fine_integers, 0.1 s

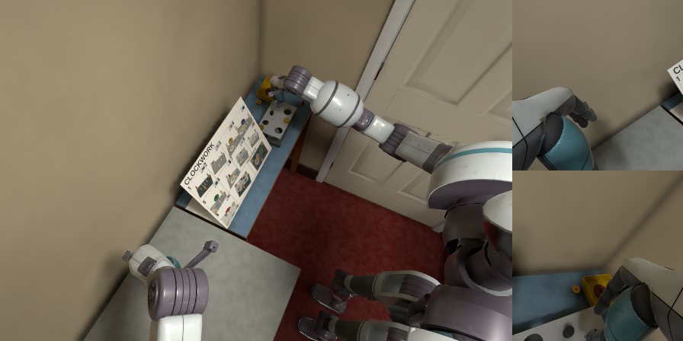R 661 -567 939, -1 -2 -100, 70 -71 1, 13, tips 20 35 153, 23 82 155, 9 55 89. L 595 248 1148, 0 0 -100, -100 0 0, 119, tips 21 14 152, 30 -130 154, 6 -130 154. Base. Camera 347 257 1897, 21 -43 -88, -88 -47 2
66065,-56686,93868,28884,11859,-236,1259,2009,3513,15310,2336,8150,15486,887,5474,8891,59528,24829,114849,-22214,22214,5,11900,2136,1356,15192,2992,-12965,15358,576,-13017,15447,0,0,0

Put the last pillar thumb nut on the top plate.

70332,-58714,91867,26680,16319,64,1290,2071,3490,15295,2329,8167,15489,888,5477,9150,59537,24861,114879,-22216,22214,2,11900,2135,1348,15195,2993,-12956,15361,576,-13006,15449,4,7,6
